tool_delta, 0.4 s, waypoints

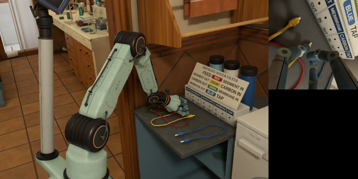R 230 708 1278, 73 58 36, 64 -41 -65, 12, tips 0 -17 147, -7 -4 132, -15 9 146. Base. Camera 1487, -3 41 91, 100 7 0

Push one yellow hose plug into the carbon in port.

R495495498496495504501t500500500i500500500m500500500
